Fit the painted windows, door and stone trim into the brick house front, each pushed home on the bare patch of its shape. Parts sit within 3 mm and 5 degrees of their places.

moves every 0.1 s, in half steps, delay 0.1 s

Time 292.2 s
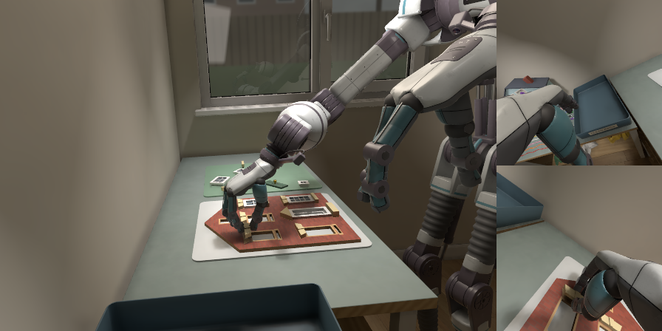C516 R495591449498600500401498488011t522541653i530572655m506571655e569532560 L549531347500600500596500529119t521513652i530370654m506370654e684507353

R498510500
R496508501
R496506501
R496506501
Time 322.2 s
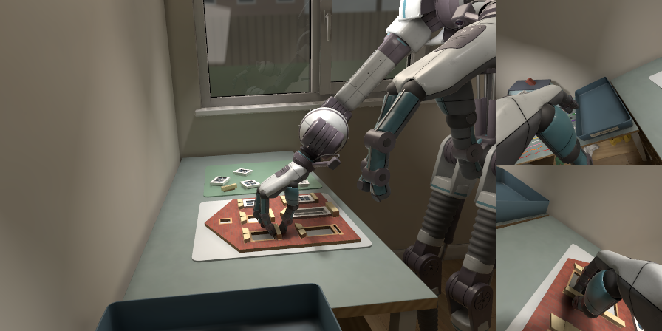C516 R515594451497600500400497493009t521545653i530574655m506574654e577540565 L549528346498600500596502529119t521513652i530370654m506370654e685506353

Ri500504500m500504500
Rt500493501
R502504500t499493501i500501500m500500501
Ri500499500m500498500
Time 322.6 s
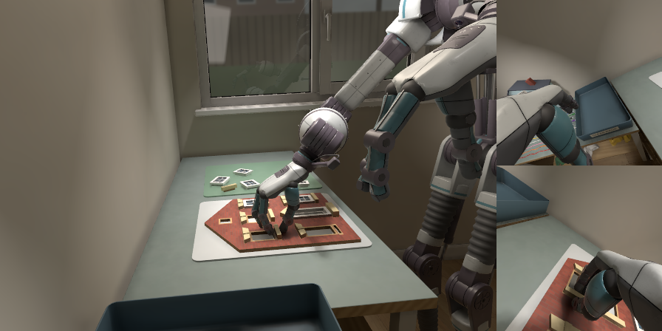C516 R515594451497600500400497493015t522543652i530577654m505578654e577540565 L549528346498600500596502529119t521513652i530370654m506370654e685506353

Rt499493502
hold
hold
R502504500
R502498500
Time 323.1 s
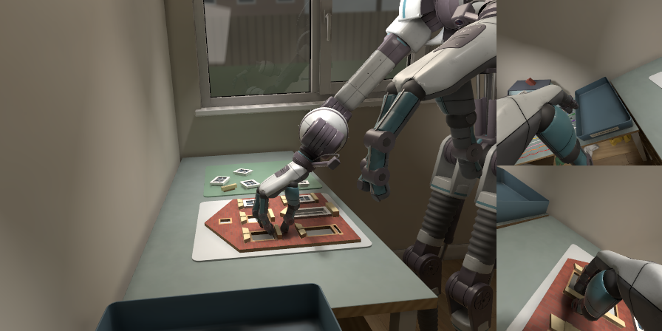C516 R515594451497600500400497493016t521540653i530576654m505576654e577540565 L549528346498600500596502529119t521513652i530370654m506370654e685506353

R502492500500500498500t500495501
R500482500499500496500
R500476502499500496500t500501499
R509478502t500503499
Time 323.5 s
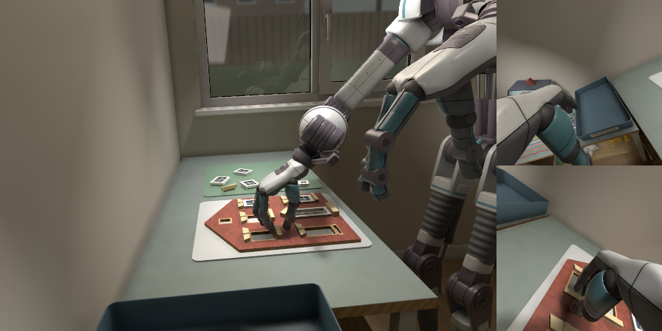C516 R515591451499600500400499493021t521535654i530576654m505576654e576540565 L549528346498600500596502529119t521513652i530370654m506370654e685506353

R519490502m500501500
R523498501
R521506502
R512510499
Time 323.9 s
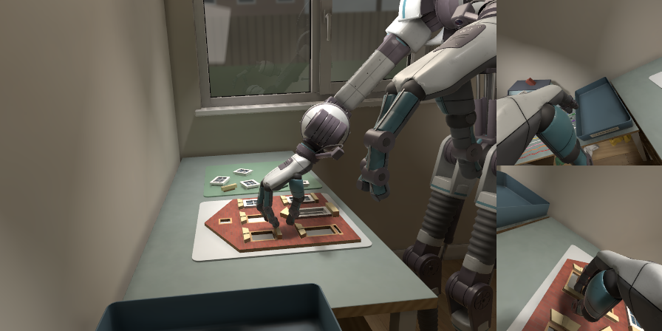C516 R519589452500600499400500493018t521538653i530576654m505577654e577540566 L549528346498600500596502529119t521513652i530370654m506370654e685506353

R506514499
R500512500
R500510500i500501500
Rm500500501
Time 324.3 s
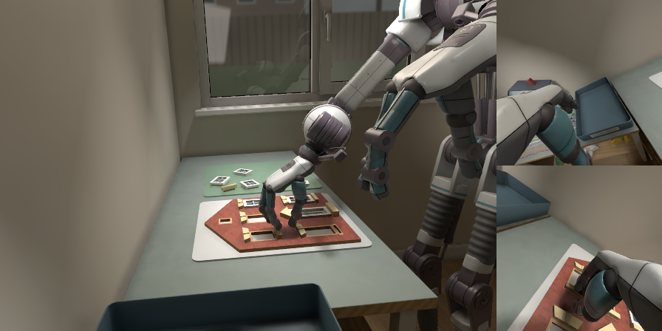C516 R519591451499600499400499493018t521538653i530575654m505577654e578541566 L549527346497600500596502529119t521513652i530370654m506370654e685506353

R500506500i500502501
R498496500e492492502
R498488500
R496488501
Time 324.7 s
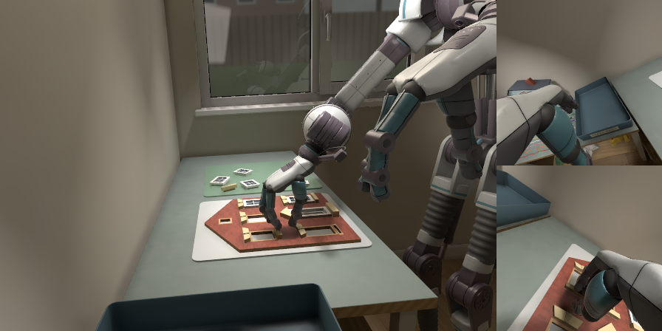C516 R519590451499600500400499493019t521538653i530577655m505577655e577540566 L549528346498600500596502529119t521513652i530370654m506370654e685506353

hold
hold
hold
hold
hold
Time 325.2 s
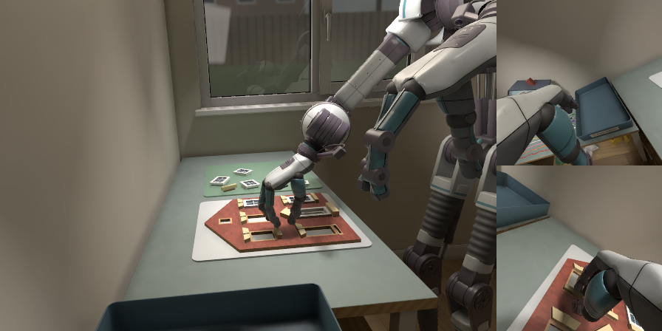C516 R519589452500600500400500493019t521538653i530577655m505577655e576540567 L549528346498600500596502529119t521513652i530370654m506370654e685506353

R498494509500502500500
R493488522500506500500m500501500
R482490547500516500500
R470496570500524498500
R461500591500530498500e502498547
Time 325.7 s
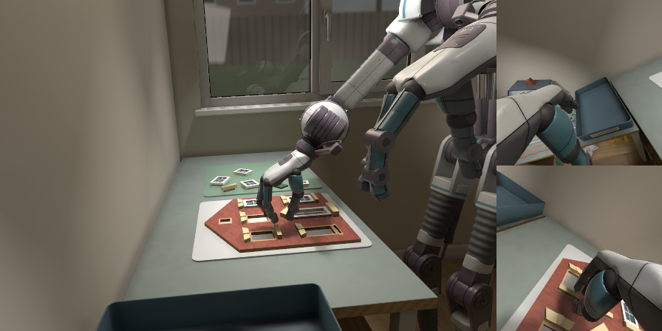C516 R517587456500600499400500498019t521538653i530577655m505578655e577540569 L549528346497600500596502529119t521513652i530370654m506370654e685506353

R457500600502532500500e501496551
R456500606502534502500e505496550
R457502604502534500500e508498547
R455500604500534500500e508494545
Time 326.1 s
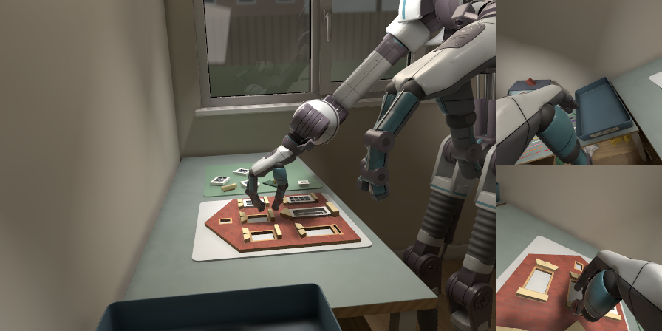C516 R509587476500600500402500520019t521538653i530577655m505578655e578539579 L549528346498600500596502529119t521513652i530370654m506370654e685506353

R456502606502534500500e506494544
R456500606502534500500e505494542
R456500606502536500500e504494538
R455500604500536502500e506492536
